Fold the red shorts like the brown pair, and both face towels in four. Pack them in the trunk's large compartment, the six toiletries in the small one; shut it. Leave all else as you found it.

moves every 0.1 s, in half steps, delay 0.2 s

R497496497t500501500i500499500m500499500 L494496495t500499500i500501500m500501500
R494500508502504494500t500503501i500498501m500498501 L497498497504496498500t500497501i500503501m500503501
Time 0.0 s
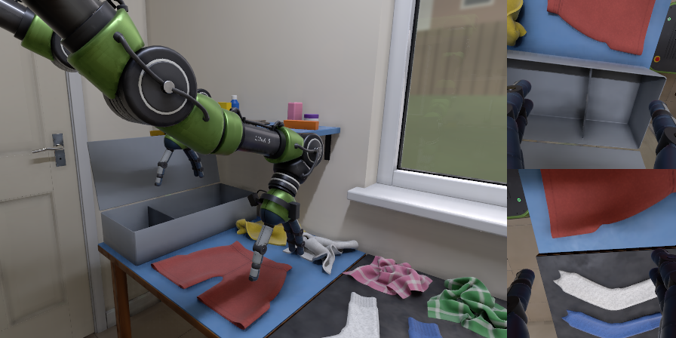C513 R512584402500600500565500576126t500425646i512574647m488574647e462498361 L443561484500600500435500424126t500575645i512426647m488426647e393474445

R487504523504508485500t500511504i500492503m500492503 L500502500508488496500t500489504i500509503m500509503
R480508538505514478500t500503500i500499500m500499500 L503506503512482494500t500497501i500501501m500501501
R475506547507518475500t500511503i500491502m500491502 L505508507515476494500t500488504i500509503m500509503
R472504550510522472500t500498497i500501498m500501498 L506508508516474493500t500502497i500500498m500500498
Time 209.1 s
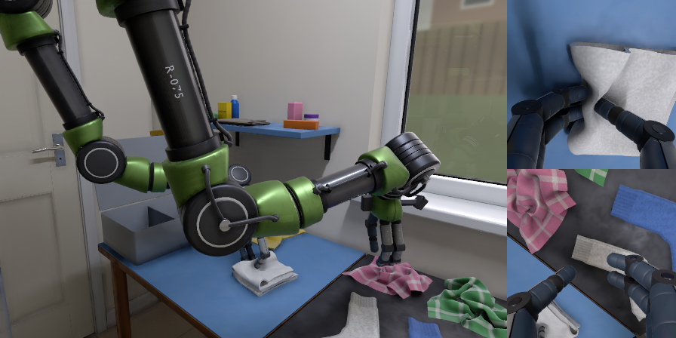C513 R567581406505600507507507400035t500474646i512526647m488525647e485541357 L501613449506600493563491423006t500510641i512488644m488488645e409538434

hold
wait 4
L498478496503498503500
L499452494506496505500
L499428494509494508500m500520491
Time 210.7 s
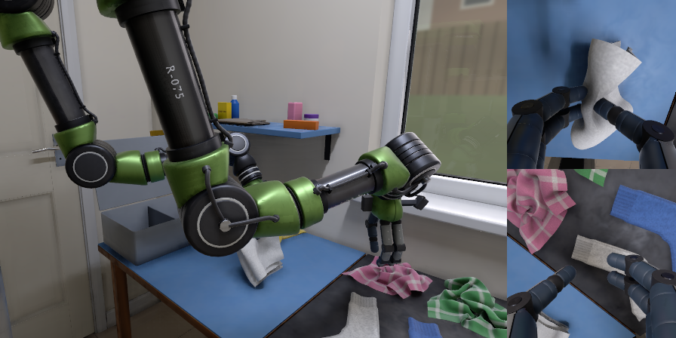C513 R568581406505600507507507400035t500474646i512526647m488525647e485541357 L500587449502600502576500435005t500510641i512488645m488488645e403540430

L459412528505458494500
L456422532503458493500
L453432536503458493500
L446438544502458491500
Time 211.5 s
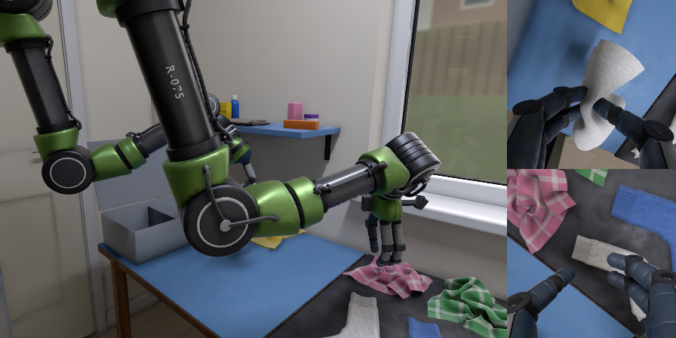C513 R568581406505600507507507401035t500474646i512526647m488525647e485541357 L486562459508599508596494474004t500510641i512489644m488488645e391543427

L418462570502456491500
L416470571502456491500
L416476571501456493500
L415486573501456493500
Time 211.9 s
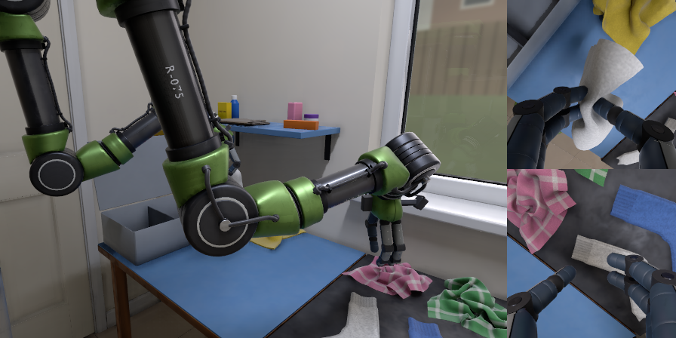C513 R568581406505600507507507401035t500474646i512526647m488525647e485541357 L474556470511599511599490497004t500510641i512489644m488488645e384543425

L414492577500456490500
L409498583502456488500
L407498589502456488500i500518492
L407498592502458488500
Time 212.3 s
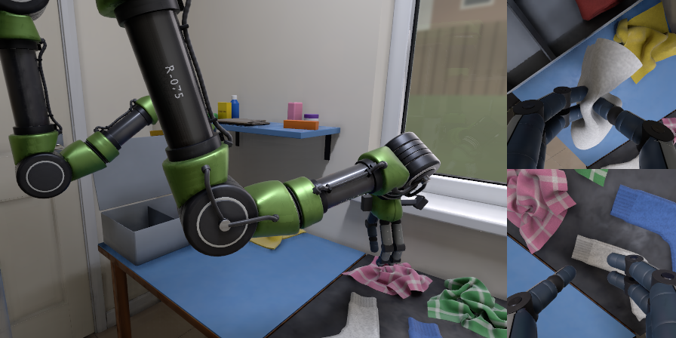C513 R567581406505600507507507401035t500474646i512526647m488525647e485541357 L463553480512598513597486518004t500510641i512489644m488488645e380544422

L411500590502458488500m500520491
L421500585502460488500t500480489
L433500577502460488500i500518491
L449502566503464487500
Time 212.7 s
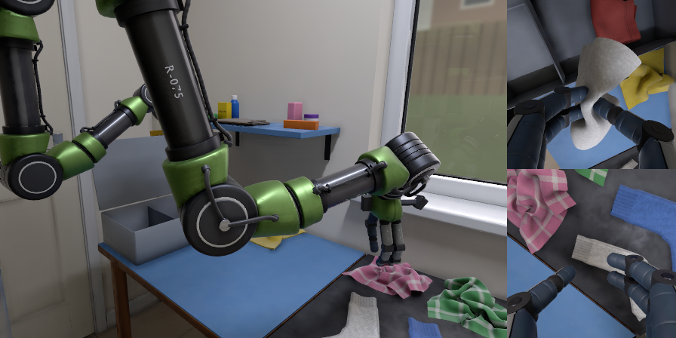C513 R567581406505600507507507401035t500474646i512526647m488525647e485541357 L447553495516597517588479542004t500510641i512490645m488489645e376543418

L466506558507470485500
L485520557511476483500
L502534561512482482500
L517548568512484482500t500479489
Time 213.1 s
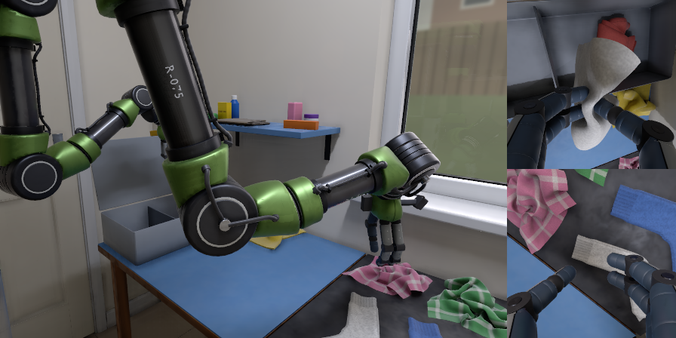C513 R567581406505600507507507400035t500474646i512526647m488525647e485541357 L439554506520596521577472557004t500510641i512490644m488489645e376543416

L527560571512486482500
L539566570514488483500
L541566564514488483500
L533548545
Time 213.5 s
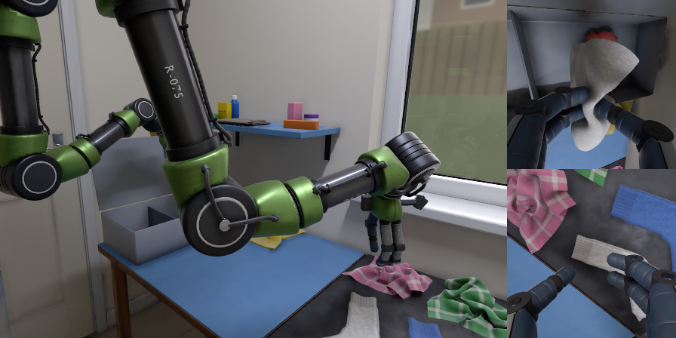C513 R567581406505600507507507400035t500474646i512526647m488525647e485541357 L442561517526592529569461561004t500510641i512490644m488489645e377543417

L518526525
hold
hold
hold
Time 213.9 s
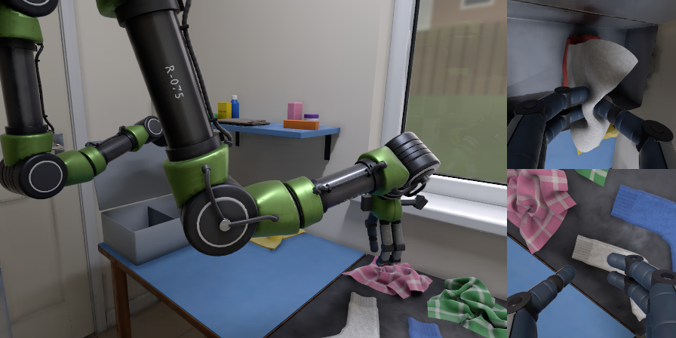C513 R567581406505600507508507400035t500474646i512526647m488525647e485541357 L446569524530589535565454561004t500510641i512490644m488489645e378544419

hold
hold
hold
hold
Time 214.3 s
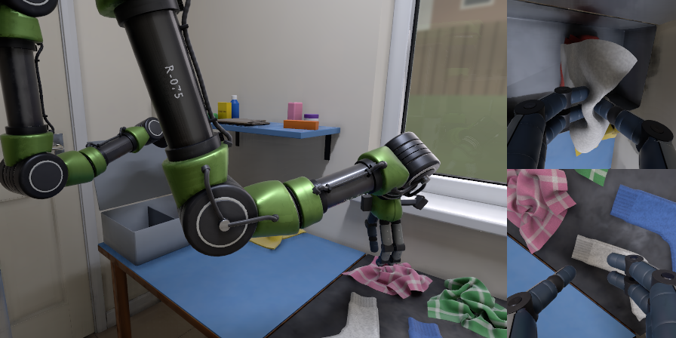C513 R567581406505600507507507400035t500474646i512526647m488525647e485541357 L447569525530589535564454561004t500510641i512490644m488489645e378544419

hold
hold
hold
hold
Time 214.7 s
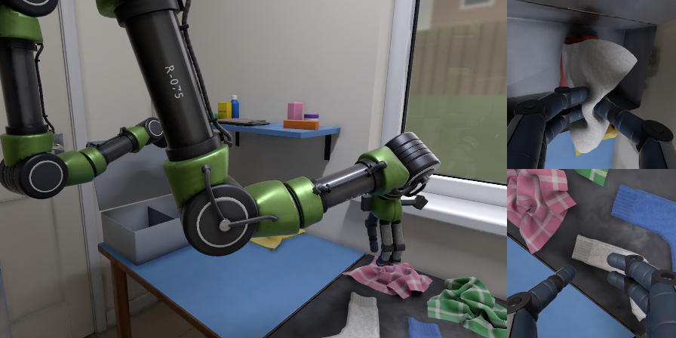C513 R567581406505600507507507400035t500474646i512526647m488525647e485541357 L447569525530589535564454561004t500510641i512490644m488489645e378544419

hold
hold
hold
hold
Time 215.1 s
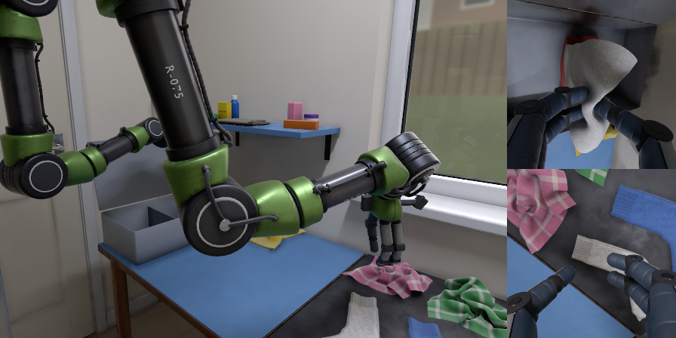C513 R567581406505600507507507400035t500474646i512526647m488525647e485541357 L447569525530589535564454561004t500510641i512490644m488489645e378544419

hold
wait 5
L507500508503498497500
L515502517504498495500
L524504525504498495500
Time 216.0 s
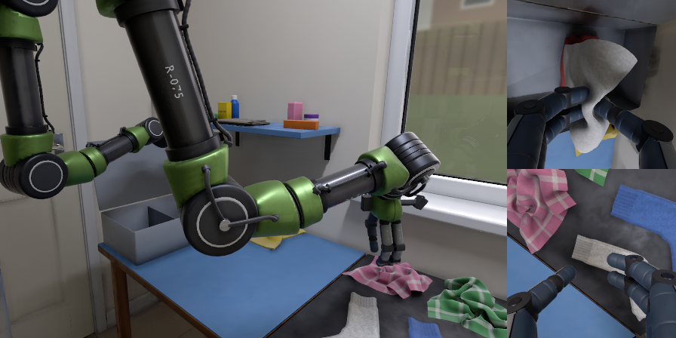C513 R567581406505600507507507400035t500474646i512526647m488525647e485541357 L447569525530589535564454561004t500510641i512490644m488489645e378544419

L527504530505498494500i500518491
L530506532505498494500
L532508534505498494500
L533510535505500494500
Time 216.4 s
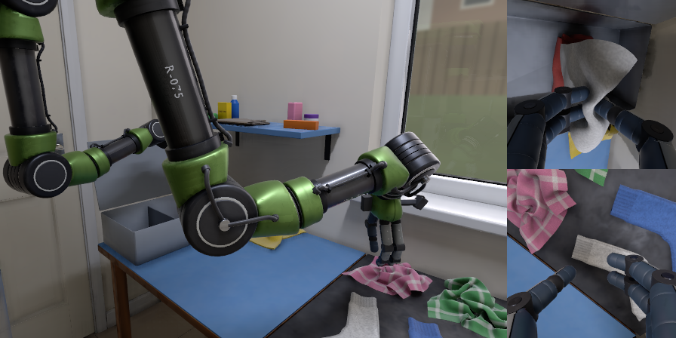C513 R567581406505600507507507400035t500474646i512526647m488525647e485541357 L450570529532587538562451561004t500510641i512490644m488489645e380544423

L533512535506500492500
L535512536506498492500
L537514540505498494500
L540516543504498495500
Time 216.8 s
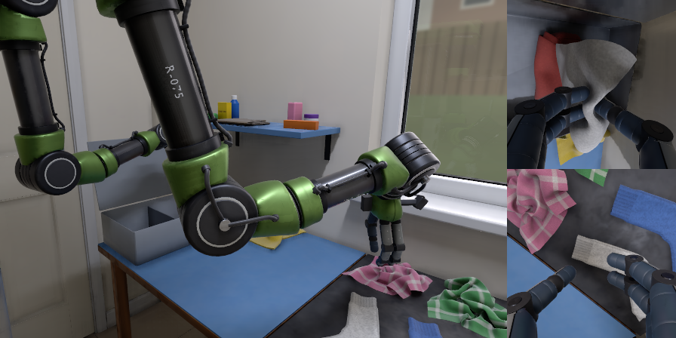C513 R567581406505600507507507400035t500474646i512526647m488525647e485541357 L455571534534585540561448560004t500510642i512490644m488489645e382543427

L542518547504498495500
L542522544504498495500
L535526539
L525530526501498496500
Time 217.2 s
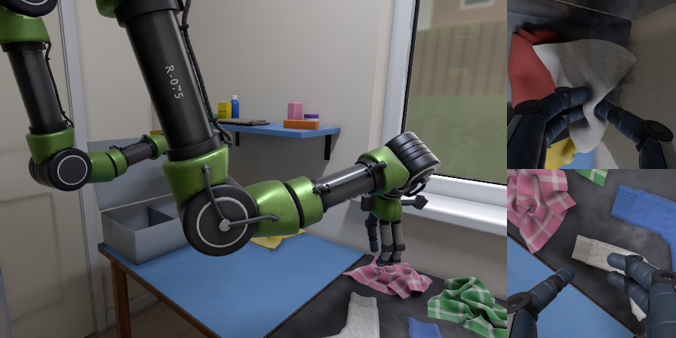C513 R567581406505600507507507400035t500474646i512526647m488525647e485541357 L461574541536583542559445559004t500510642i512490644m488489645e386543433

L511536512498498499500
L498544499497498500500
L489550488495498503500
L481550482496500505500
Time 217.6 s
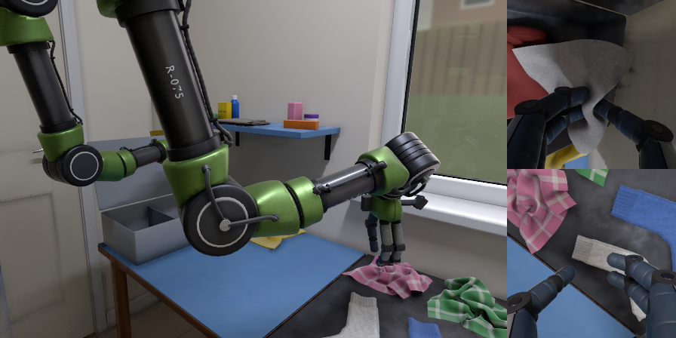C513 R567581406505600507507507400035t500474646i512526647m488525647e485541357 L466580546537583542558444559004t500510642i512490644m488489645e389542438

L476550475493500505500
L473546473493500505500
L471542469
L471540469496500505500
